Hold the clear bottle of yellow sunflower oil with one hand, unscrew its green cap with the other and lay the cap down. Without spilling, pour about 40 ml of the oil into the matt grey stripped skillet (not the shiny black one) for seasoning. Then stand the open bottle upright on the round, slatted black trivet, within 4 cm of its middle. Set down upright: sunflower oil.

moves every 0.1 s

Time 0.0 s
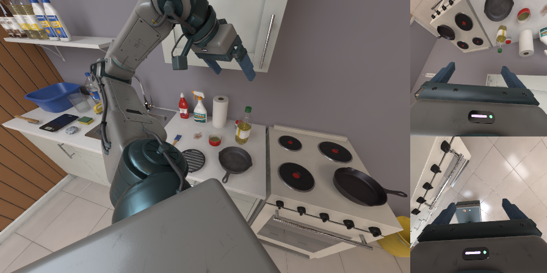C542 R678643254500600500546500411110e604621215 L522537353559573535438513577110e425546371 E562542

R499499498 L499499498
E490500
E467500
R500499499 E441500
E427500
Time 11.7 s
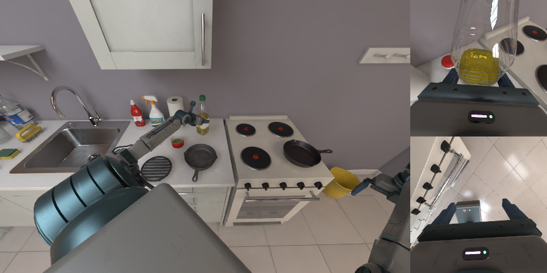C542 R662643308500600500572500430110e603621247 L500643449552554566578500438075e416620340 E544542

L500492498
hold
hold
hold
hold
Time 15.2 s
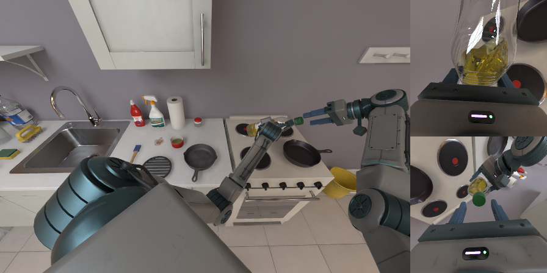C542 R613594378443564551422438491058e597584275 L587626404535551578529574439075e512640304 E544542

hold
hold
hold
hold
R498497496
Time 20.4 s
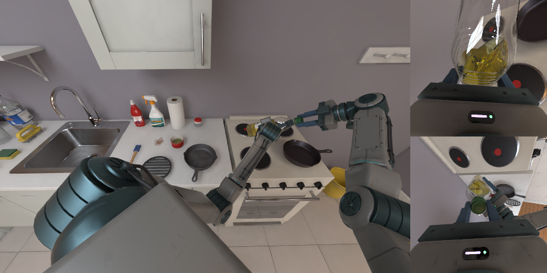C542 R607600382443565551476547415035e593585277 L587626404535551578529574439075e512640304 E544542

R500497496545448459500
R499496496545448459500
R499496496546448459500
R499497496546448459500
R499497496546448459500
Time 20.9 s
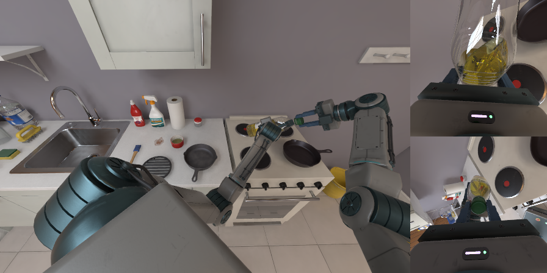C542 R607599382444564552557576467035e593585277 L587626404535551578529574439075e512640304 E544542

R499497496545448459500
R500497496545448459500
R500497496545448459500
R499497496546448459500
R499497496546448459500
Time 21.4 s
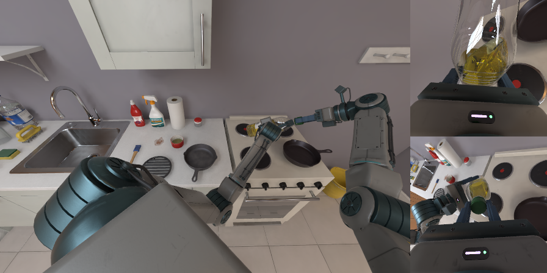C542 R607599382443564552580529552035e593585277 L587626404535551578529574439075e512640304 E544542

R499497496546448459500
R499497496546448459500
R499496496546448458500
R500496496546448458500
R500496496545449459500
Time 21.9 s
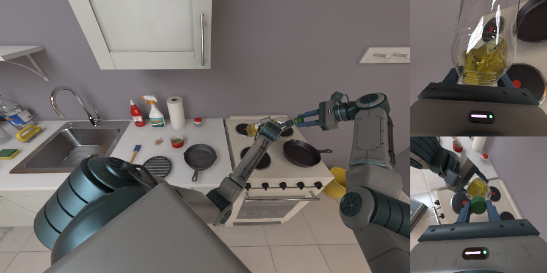C542 R607599382443564552524453585035e593585277 L587626404536551578529574439075e512640304 E544542

R500496496541453463500
R500497496536459467500
R501496495529467474500
R501495494522475480500
R501495494514484487500
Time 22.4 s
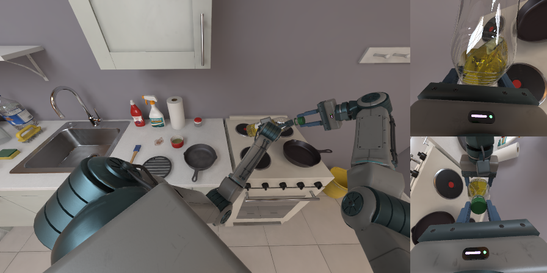C542 R608598381443564551459424551035e594584277 L587626404535551578528574439075e512640304 E544542

hold
hold
R499498497
hold
hold
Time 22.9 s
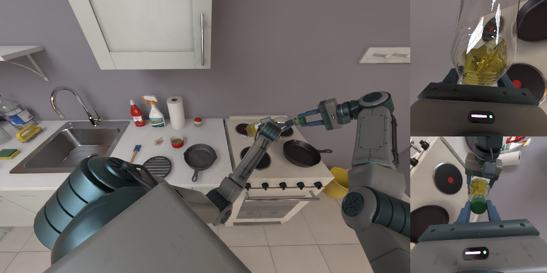C542 R609598381443565551451424543035e594585277 L587626404535551578529574439075e512640304 E544542

R500497496
R501495495
R504492493
R506491491
R508494491498504502500 L495497498501499500500
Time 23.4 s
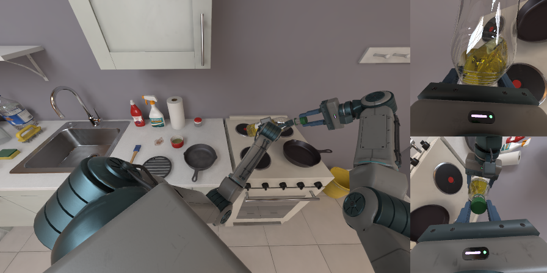C542 R610597380443565551451424543035e595584276 L587626404535551578529574439075e512640304 E544542

R509502491494508504500 L489498499
R510518494487517508500 L479499500502497501500
R509535497481526512500 L469501501502495501500
R508553500475536516500 L457502503503493501500
R508567501472544518500 L446504504503492501500
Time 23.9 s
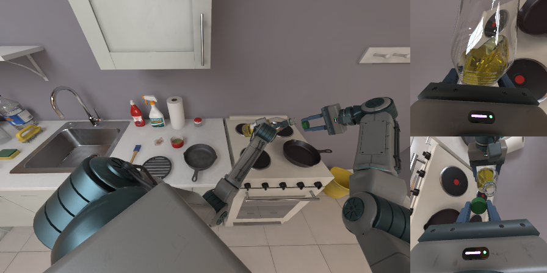C542 R614605379448567552472429564035e595589275 L579627405532550580531575441075e507643304 E544542

R507576500470549520500 L435506505503490501500
R506580498470552520500 L427506506504489501500
R504581496471554521500 L422507506504488501500
R503581493473555520500 L420508507504488501500
R503581490475556520500 L419508507504487501500
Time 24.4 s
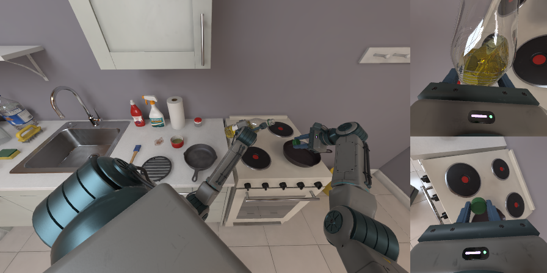C542 R617635379464577553540461583035e589602272 L554631408520548586538577448075e488650305 E544542

R502580487477555520500 L419508506504487501500
R500577486480553518500 L419508505504487501500
R498572487483548516500 L419508504505487501500
R497562491487539512500 L419508502505487501500
R497552495491529509500 L419508499505487502500
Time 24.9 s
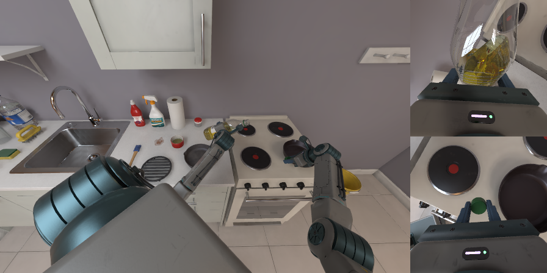C542 R617664376481584550589494544035e582612269 L523635411505544590545579459075e460653308 E544542

R497540498495518506500 L419508496506487502500
R497531500 L419508493506487502500
R498520500 L419509490507487502500
R498512499500502500500 L420508488507486502500
R499506498 L420509486507486502500
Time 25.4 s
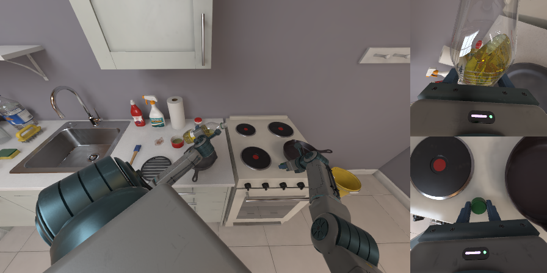C542 R616677377484586549595501530035e585607271 L496639410491539592549582471075e429646309 E544542

L421508486507486501500
L424508486506487501500
L431507487506488501500
L441506488505490502500
L451504490505491502500
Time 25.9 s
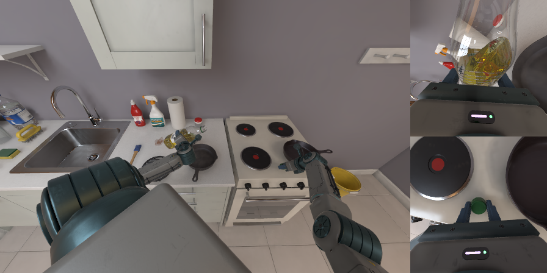C542 R617678377485586549596500529035e586606272 L466644405474531591553584487075e402631309 E544542

L463502492
L473501494503495501500
hold
L492498497
hold
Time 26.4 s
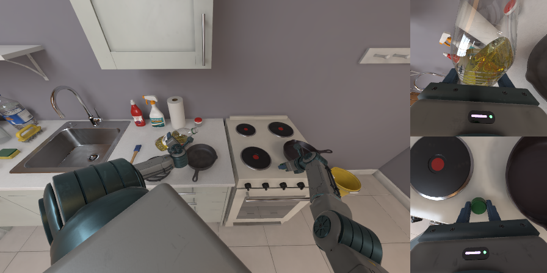C542 R617678377485586549596500529035e586606272 L456646404468528590553584492075e394623310 E544542

hold
hold
hold
hold
L500496497500500501500
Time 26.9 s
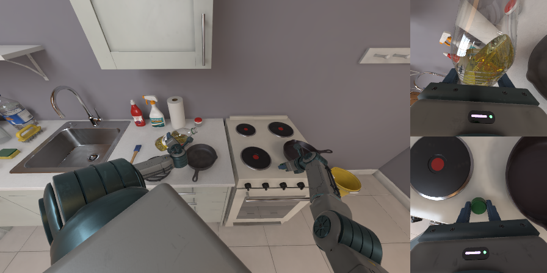C542 R617678377485586549596500529035e586606272 L456646404468528590553584493075e394623310 E544542

L501496497
hold
hold
hold
hold
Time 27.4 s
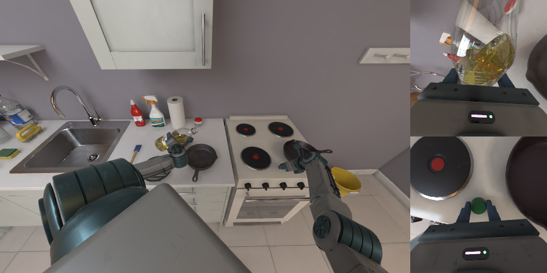C542 R617678377485586549596500529035e586606272 L456645404468529590553585492075e394623310 E544542

R499498496 L500497497501500501500
R499500497
R499502497
R499503497
R500504497 L500496498
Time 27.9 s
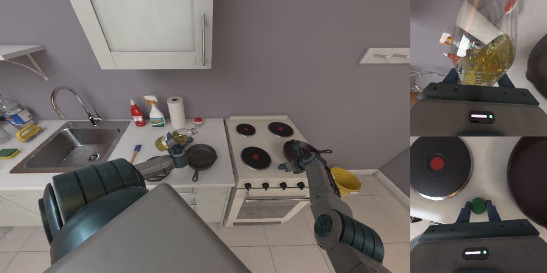C542 R617679377485586549596500529035e586605272 L456646403468528590553585492075e394624310 E544542

R500504496e512469510
R500503496e511468510
R499497496e501497501
Re496510497
hold
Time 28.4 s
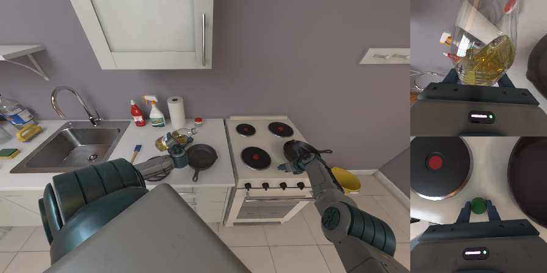C542 R617681377485586549596500529035e589600274 L456646404468528590553585492075e395624310 E544542

hold
L500497497
hold
R499497496500500500534
hold
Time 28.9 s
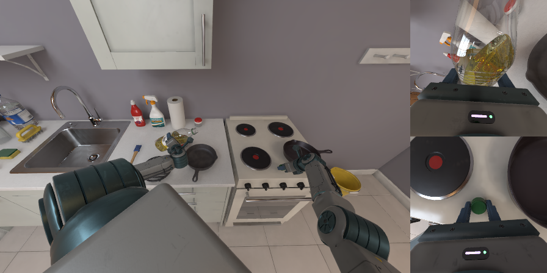C542 R617681377485586549596500529035e587602273 L456646403468528590553585492075e394624310 E544542

hold
hold
hold
hold
hold
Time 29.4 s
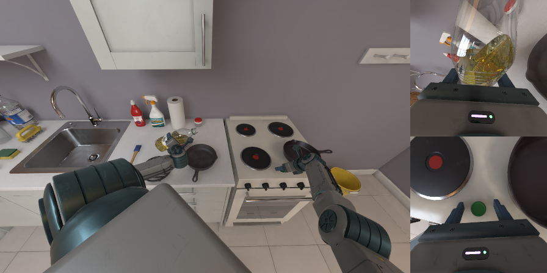C542 R616681377485586549596500529069e588601273 L456646403468528590553585492075e394624310 E544542

hold
hold
hold
L500497498501500502500
R499496497e499502500 L499498498501500503500
R499495497e499503499 L497500498501500505500
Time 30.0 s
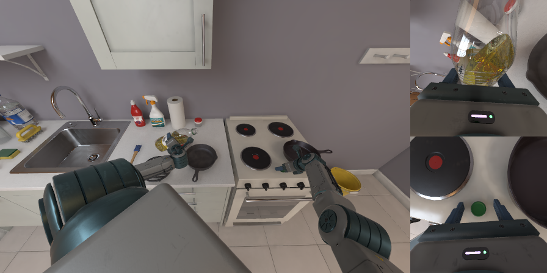C542 R617681377485586549596500529069e588601273 L456646403467528590552585492075e395624309 E544542

R499492498e498505499 L496501498501500507500
R499488498501499500500e497505498 L494503499502500509500
R500483498e495510496 L494504499502500510500
R500479496 L493505498502500511500
R502476494502500501500 L494505498502500511500
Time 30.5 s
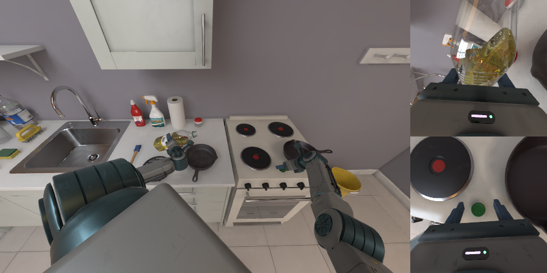C542 R617677378484586549595500530069e586605272 L454648404465523591543590494075e396627306 E544542

R504474492503501502500 L494505498502500511500
R509472491507502503500 L495506498502500511500
R515469490511503504500 L495505498502500511500
R520466490516504505500 L496506498502500511500
R525461489521504506500 L496506498502500511500
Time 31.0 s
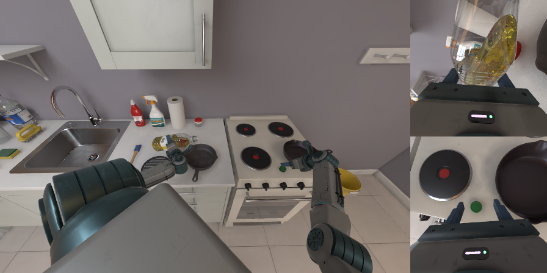C542 R620668376483581556596501528069e583616266 L452651404462517591531595495075e399631302 E544542

R526460488523503506500 L497505498502500510500
R525460487523503505500 L497505498502500509500
R520465488520502504500 L497503498502500508500
R515473490515501503500 L498502498501500506500
R509482492510501502500 L499500498501500504500
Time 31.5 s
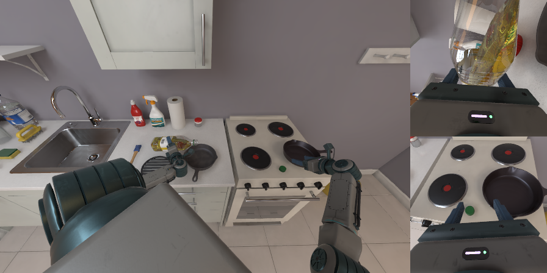C542 R629654372481561577597500524069e585625257 L450654404461510591519598497075e401634300 E544542

R505489495
hold
hold
hold
hold
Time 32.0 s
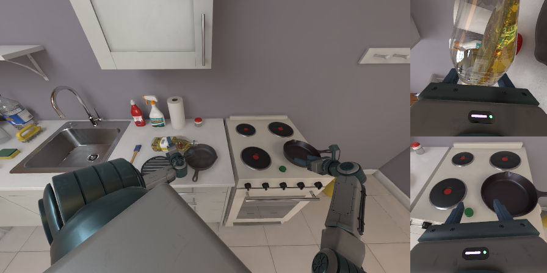C542 R630651371481557580597500523069e586626255 L450655404461510591517598497075e401635299 E544542

hold
R501498498
R501499499
hold
R501499499
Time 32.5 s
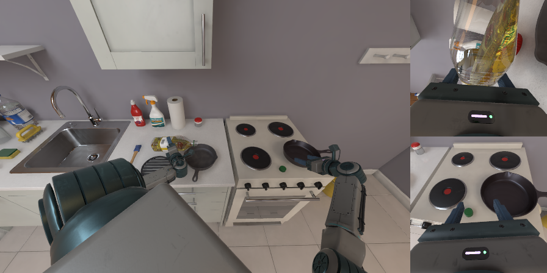C542 R630651371481557580597500523069e586626255 L450655404461510591518598497075e401635299 E544542

hold
hold
hold
L499499498501500503500
L499501498501500505500
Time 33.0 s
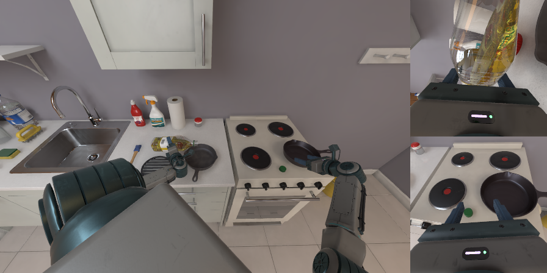C542 R630652372481557580597500523069e586626255 L450655404461509591517598497075e401635299 E544542

L499503498501500507500
L499502498502500507500
L499500498502500507500
L499497498502500506500
L500496498501500504500
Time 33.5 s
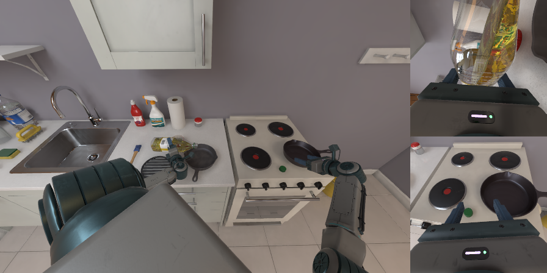C542 R630652372481557580597500523069e586626255 L449657404460505592509600499075e403637297 E544542

hold
hold
hold
hold
hold
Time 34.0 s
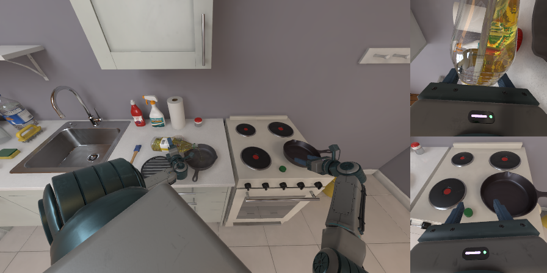C542 R630652372481557580597500523069e586626255 L450657404460504592507600499075e403637297 E544542

hold
hold
hold
hold
hold
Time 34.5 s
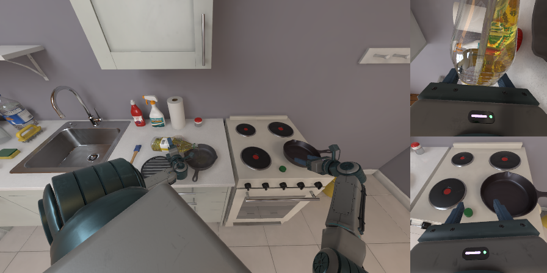C542 R630652372481557580597500523069e586626255 L450657404460504592507600499075e403637297 E544542

hold
hold
hold
hold
hold
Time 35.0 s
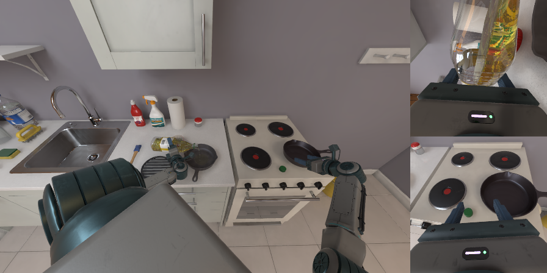C542 R630652372481557580597500523069e586626255 L450657404460504592507600499075e403637297 E544542

hold
hold
hold
hold
hold
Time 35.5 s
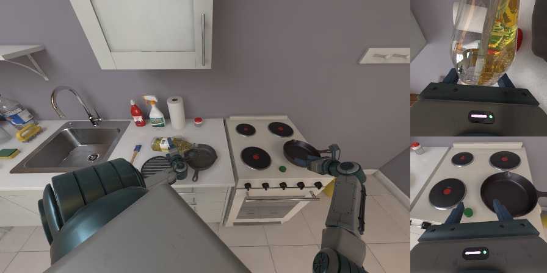C542 R630652372481557580597500523069e586626255 L450657404460504592507600499075e403637297 E544542

hold
hold
hold
hold
hold
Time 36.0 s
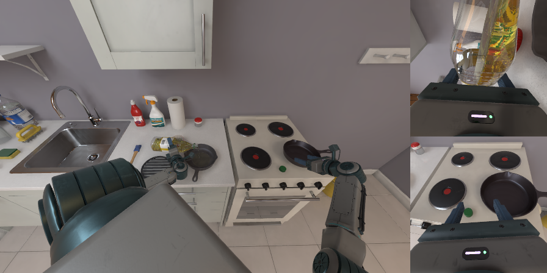C542 R630652372481557580597500523069e586626255 L450657404460504592507600499075e403637297 E544542

L500496498500500499500
L501493498500500494500
L502490498499500489500
L504484498499500483500
L506481497498500480500
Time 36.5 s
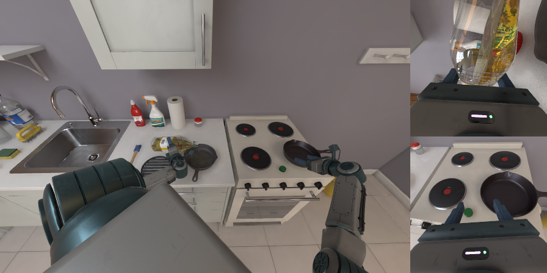C542 R630652372481557580597500523069e586626255 L450655404460508591514599498075e401635299 E544542

L508478497497500479500
L510478496497500479500
L510480497498500482500
L509483497499500486500
L508482498499499486500
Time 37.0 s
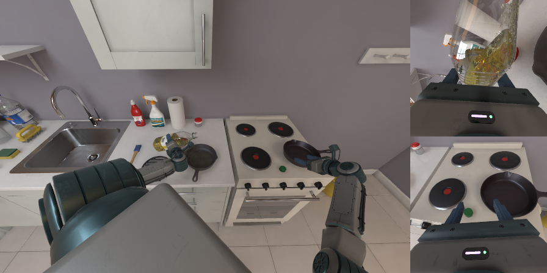C542 R630652372481557580597500523069e586626255 L453649404464522591540591494075e396627306 E544542

L508478498500497484500
L507471500500494481500
L506466502501491480500
L505461505502489480500
L503460506502487479500
